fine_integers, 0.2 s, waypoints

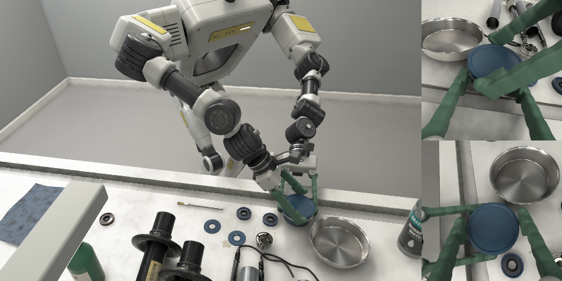R 824 -259 898, 48 43 -77, 67 -74 0, 89. L 809 -246 859, 64 -64 -43, -71 -71 0, 76. Camera 1191 -752 1572, -68 41 -61, 55 83 -5
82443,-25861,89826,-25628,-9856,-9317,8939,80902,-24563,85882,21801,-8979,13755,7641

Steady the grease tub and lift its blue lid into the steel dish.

82732,-26017,89832,-25622,-9831,-9251,7100,80876,-24783,83612,21858,-9101,13231,6300
